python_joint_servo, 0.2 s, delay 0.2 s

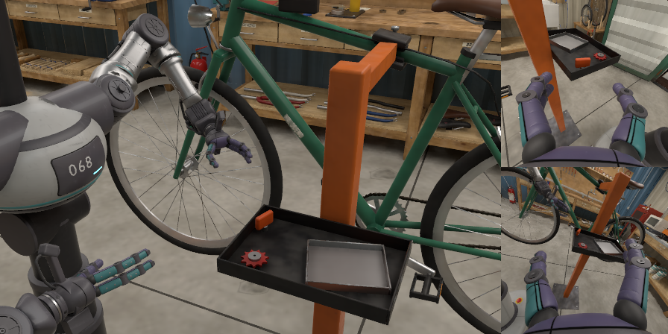R joints 132 65 23 108 25 -57 -59, 312 -152 163, 10 99 -7, 90 -6 42, 83, tips 0 -50 96, 8 49 97, -8 49 97. L joints 39 120 93 129 42 -39 -62, 238 296 90, 76 -59 -27, -60 -80 4, 67, tips 0 38 97, 8 -40 97, -8 -40 97. Torso joints 370. Camera 685 -530 560, -39 80 -46, 90 43 -1
right.servo_j([2.312, 1.141, 0.399, 1.891, 0.440, -0.993, -1.032])
right.gripper.move(0.083)
right.move_thumb(0.000, -0.050, 0.096)
right.move_index(0.008, 0.049, 0.097)
right.move_middle(-0.008, 0.049, 0.097)
left.servo_j([0.672, 2.091, 1.620, 2.245, 0.734, -0.673, -1.084])
left.gripper.move(0.067)
left.move_thumb(0.000, 0.038, 0.097)
left.move_index(0.008, -0.040, 0.097)
left.move_middle(-0.008, -0.040, 0.097)
torso.move(0.370)

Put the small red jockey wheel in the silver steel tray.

right.servo_j([2.311, 1.141, 0.399, 1.890, 0.441, -0.993, -1.033])
left.servo_j([0.468, 2.011, 2.192, 2.368, 0.755, -0.094, -0.734])
left.gripper.move(0.061)
left.move_thumb(0.000, 0.035, 0.097)
left.move_index(0.008, -0.035, 0.097)
left.move_middle(-0.008, -0.035, 0.097)
